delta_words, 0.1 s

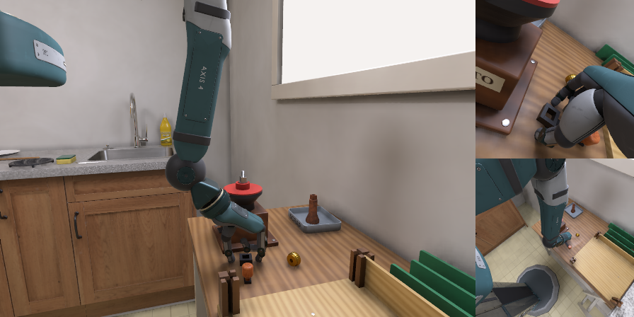R 13 325 549, 0 99 12, 100 0 2, 27, tips 15 17 124, 15 76 125, 7 44 74. Base. Camera 1189, 0 19 98, 100 1 0

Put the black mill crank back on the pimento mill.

R right 0 tipaway 0 close 5t500505500i500495500m500500500
